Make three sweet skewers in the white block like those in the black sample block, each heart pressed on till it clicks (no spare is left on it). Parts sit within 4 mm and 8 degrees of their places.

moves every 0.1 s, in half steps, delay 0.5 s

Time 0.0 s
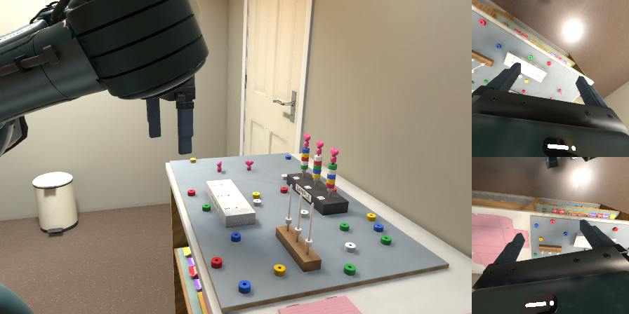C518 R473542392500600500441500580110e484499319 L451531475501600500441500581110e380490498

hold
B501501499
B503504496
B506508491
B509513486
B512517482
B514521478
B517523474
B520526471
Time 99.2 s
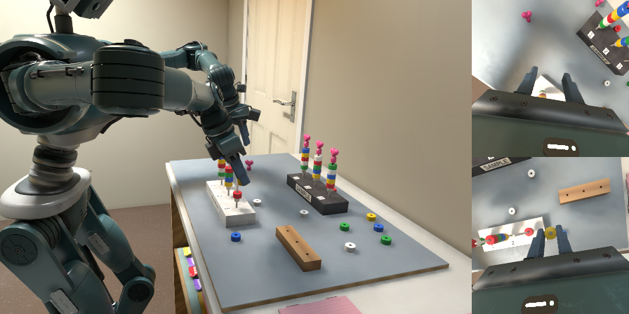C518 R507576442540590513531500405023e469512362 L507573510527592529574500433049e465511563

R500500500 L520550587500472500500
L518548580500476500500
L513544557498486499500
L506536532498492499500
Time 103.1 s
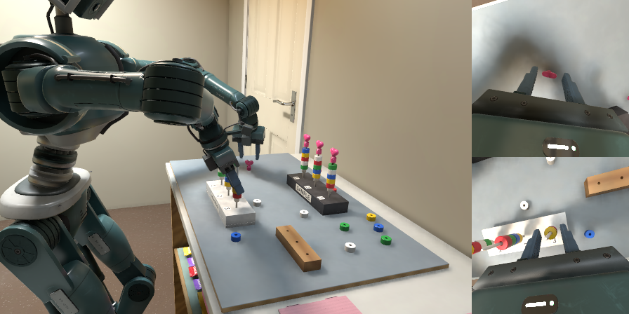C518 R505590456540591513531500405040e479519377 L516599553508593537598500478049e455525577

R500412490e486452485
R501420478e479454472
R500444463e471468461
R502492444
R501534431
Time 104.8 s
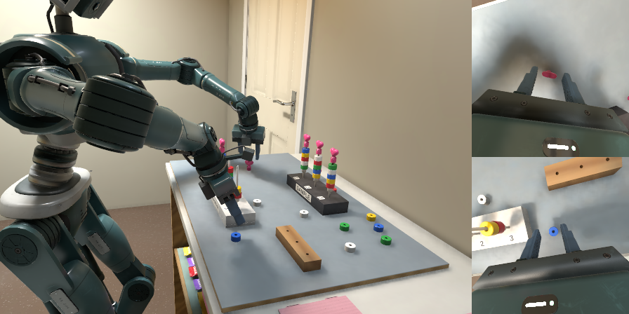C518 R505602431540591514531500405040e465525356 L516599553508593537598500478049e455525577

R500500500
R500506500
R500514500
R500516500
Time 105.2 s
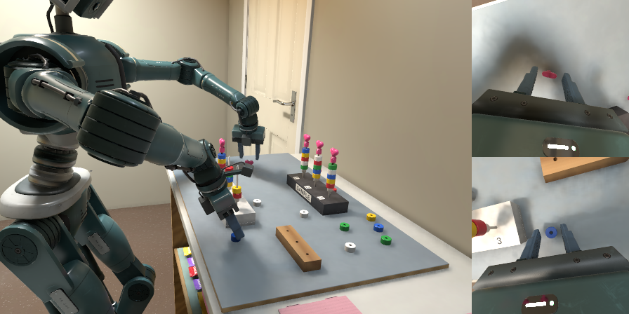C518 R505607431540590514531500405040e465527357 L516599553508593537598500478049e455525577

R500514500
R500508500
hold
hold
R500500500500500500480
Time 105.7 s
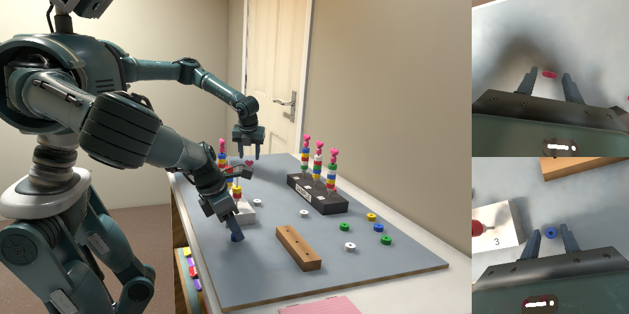C518 R505609431540590514531500405040e465529357 L516599553508593537598500478049e455525577

hold
hold
hold
hold
hold
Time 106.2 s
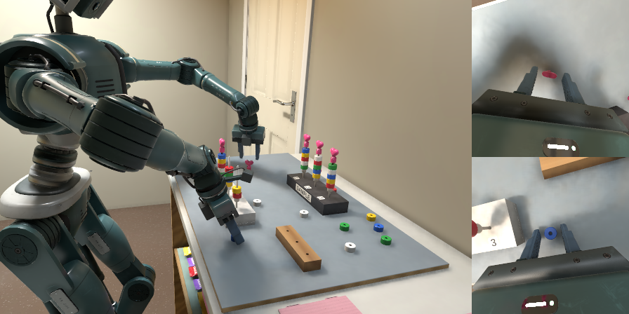C518 R505610431540590514531500405039e465529357 L516599553508593537598500478049e455525577

R500500500500500500496
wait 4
R500482500e501482498
R500462503
R498436509
R499414514
R497408525
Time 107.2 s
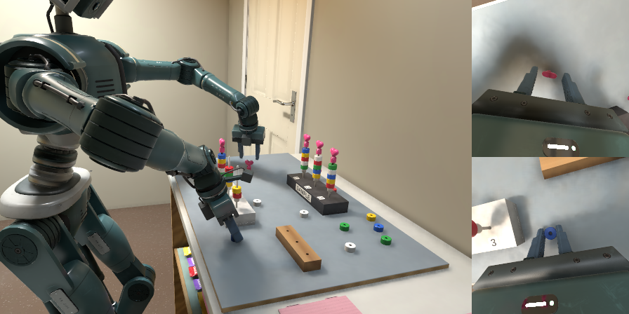C518 R505610431540590514531500405023e465529357 L516599553508593537598500478049e455525577

R493410537e516454522
R493416550
R492420558
R490432567
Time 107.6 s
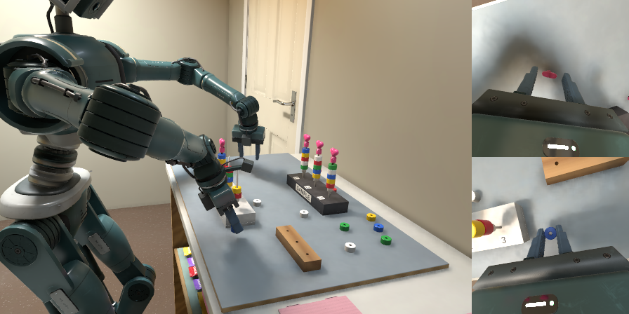C518 R505602432541590514531500405023e465524356 L516599553508593537598500478049e455525577

R489444569
R492464554e527474547
R494484535e516482532
R498496516
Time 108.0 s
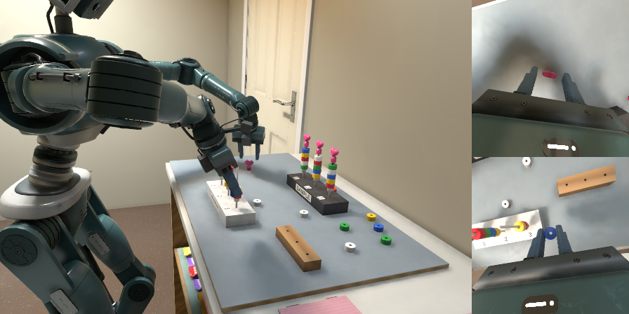C518 R503582439540590514531500405023e468515360 L516599553508593537598500478049e455525577

hold
L500498500
hold
hold
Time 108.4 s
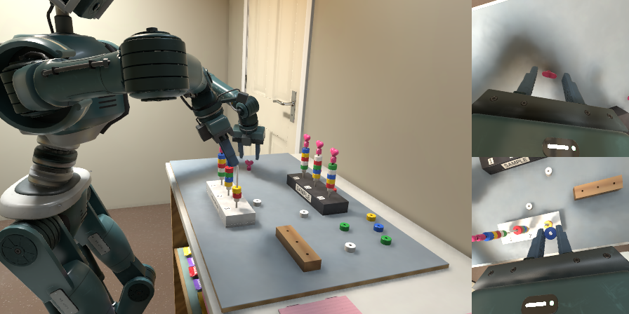C518 R501569454540591513531500405023e475507373 L516599553508593536598500478049e455525577

hold
R498502499
hold
hold
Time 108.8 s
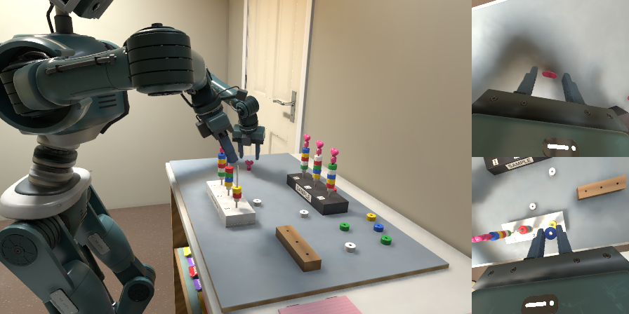C518 R501569455540591513531500405023e476507374 L516599553508593537598500478049e455525577

hold
R512502501
R522504504
R521504505
R516506505
R509508502
R503510500
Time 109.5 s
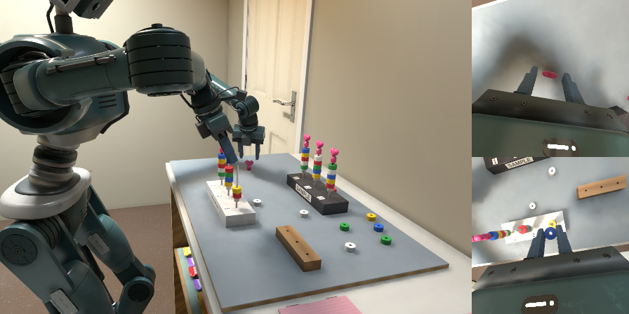C518 R501569455540591513531500405023e476507373 L516599553508593537598500478049e455525577

R500514500
R499520502
R499534502
R500548500
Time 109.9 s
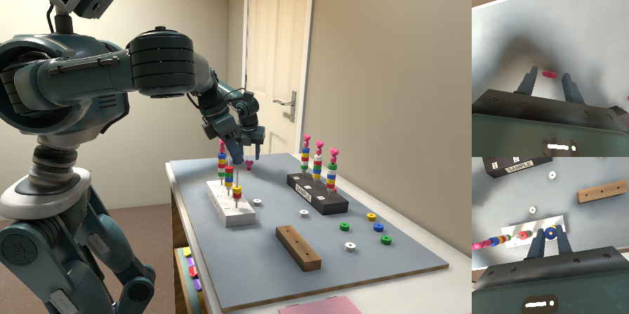C518 R505570456540591513531500405023e476508375 L516599553508593537598500478049e455525577

R500554500
R499548502e505520506
R499534502
R500516500500500500517
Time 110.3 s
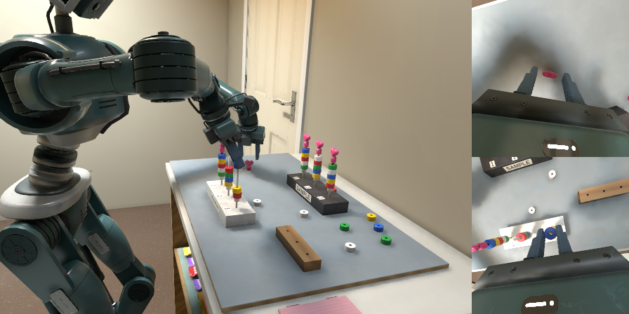C518 R505574456540591513531500405023e477511375 L516599553508593537598500478049e455525577

R498506499
R500502500
hold
R500500500
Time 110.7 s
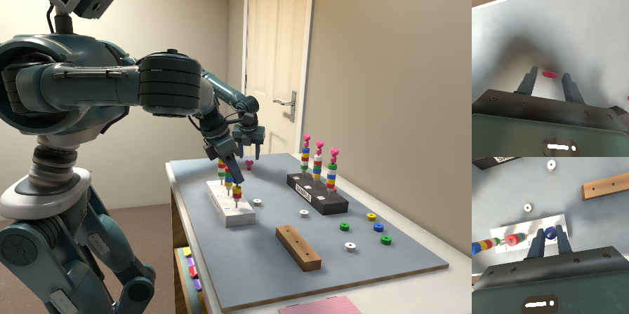C518 R505585456540591513531500405023e478516376 L516599553508593537598500478049e455525577

hold
hold
R504486501
R514474501
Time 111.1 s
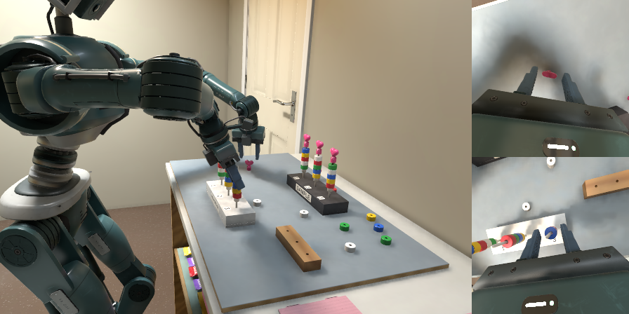C518 R505587456540591513531500405040e479517377 L516599553508593537598500478049e455525577

R544478505
R572494511
R588512515
R592524513e517510537
R590530512e518516543
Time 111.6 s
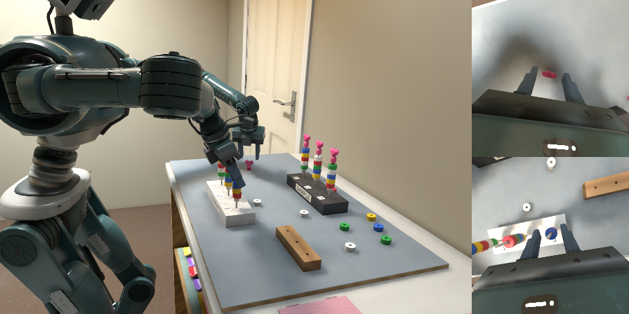C518 R506584456540591513531500405040e478515376 L516599553508593537598500478049e455525577

R588536513
R585542513
R579546511
R566556509
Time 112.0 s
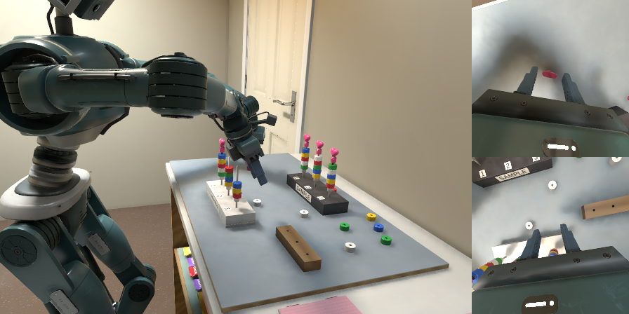C518 R524585460540591513531500405040e481517382 L516599553508593537598500478049e455525577

R554562508
R534556505
R516542502
R504522501
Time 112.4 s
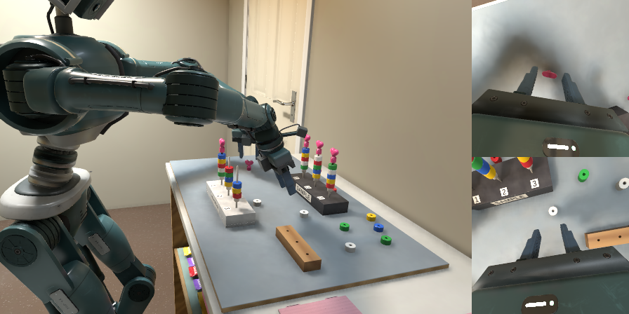C518 R543594463540591514531501405040e484524393 L516599553508593537598500478049e455525577

R500508500
R500502500498500499500
hold
R500500500
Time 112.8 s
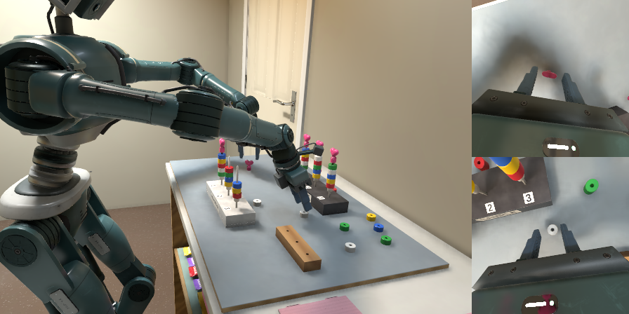C518 R551606464540591514531501405040e485532400 L516599553508593537598500478049e455525577

R501506498
R504512498
R504516498
R503514500
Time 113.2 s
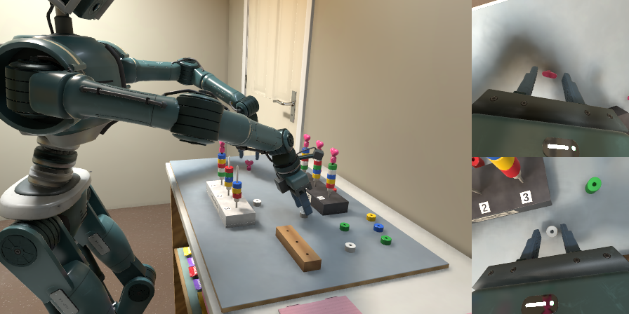C518 R551607464540591513531500405040e485533401 L516599553508593537598500478049e455525577

R500508500
hold
hold
R500500500500500500480
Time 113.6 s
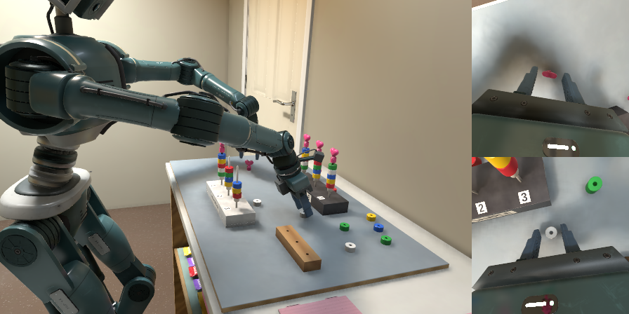C518 R552609463540591513531500405040e485534401 L516599553508593537598500478049e455525577

hold
hold
hold
hold
hold
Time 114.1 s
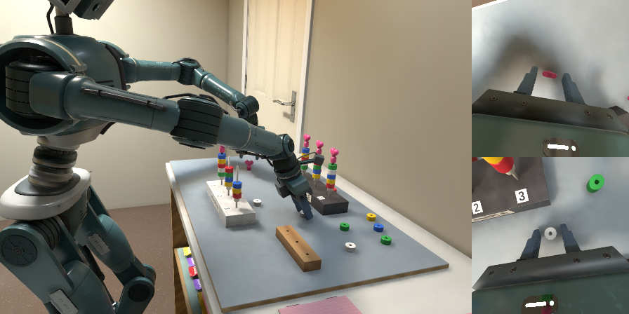C518 R552610463540591513531500405040e485535402 L516599553508593537598500478049e455525577

R500500500500500500496
hold
hold
R497482500
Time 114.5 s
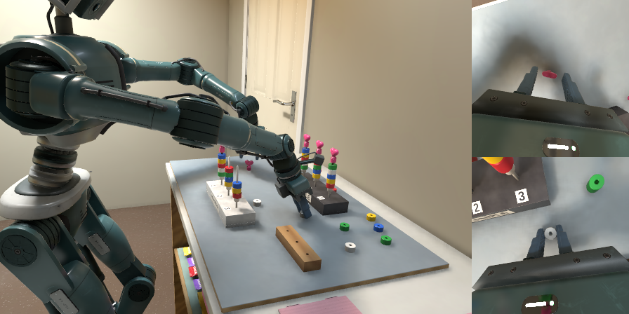C518 R552610463540591513531500405023e485535402 L516599553508593537598500478049e455525577

R490460503
R468440506
R443432510e499448467
R427432515e497444468
R420438518
R415442517
R415442517
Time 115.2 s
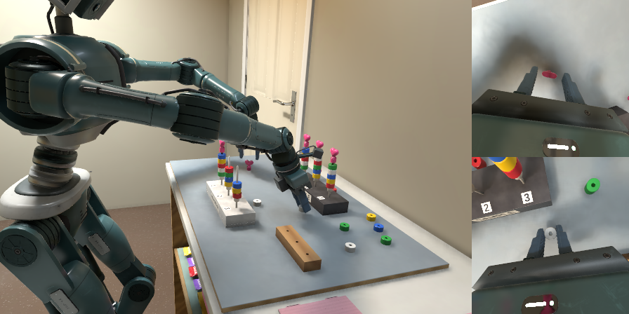C518 R548602464541590513531500405023e485530398 L516599553508593537598500478049e455525577

R414442519
R414442519502500501500
R414442519e496462499
R415444517e495458506
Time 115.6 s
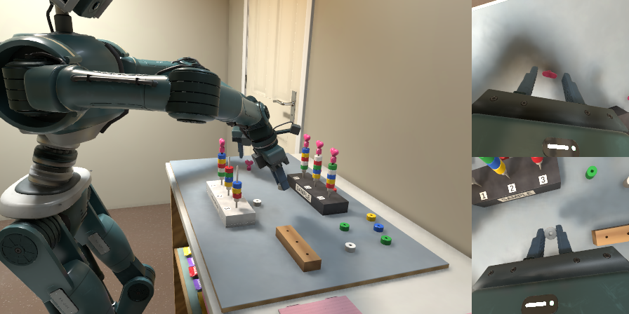C518 R531588467541590513531500405023e484519392 L516599553508593536598500478049e455525577

R417450518e497460515
R423464517
R443488513
R468510506
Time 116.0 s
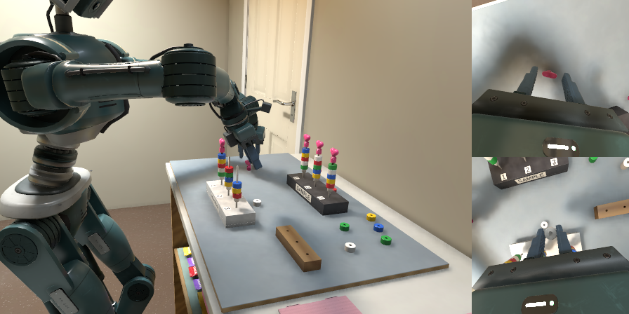C518 R515577470541590514531500405023e483513390 L516599553508593537598500478049e455525577

R488512503
hold
hold
hold
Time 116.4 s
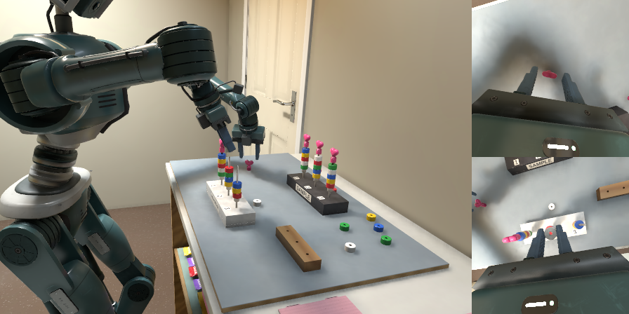C518 R497567474541590514531500405023e482505392 L516599553508593537598500478049e455525577

R513502502
R524504505
R521506505
R515508503
R509508502
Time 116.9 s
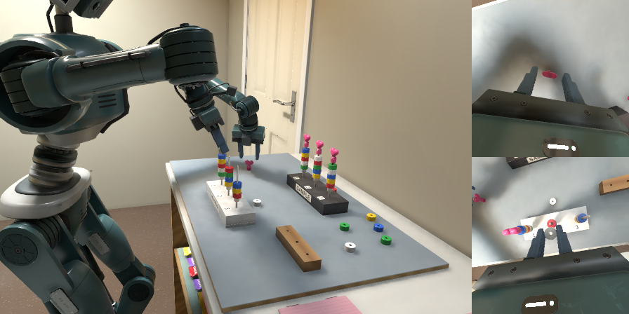C518 R494569474541590514531500405023e483506393 L516599553508593537598500478049e455525577

R503510502
R502514501
R500520500 L500502500
R498528499 L500514500
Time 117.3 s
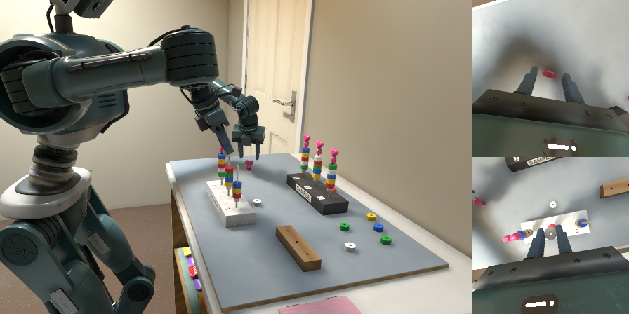C518 R498570475540591513531500405023e483507394 L516599553508593537598500478049e455525577

R497534500 L500526500500502500500
R499528502 L500528500500504500500
R500518500 L500524500
R500508500 L500514500
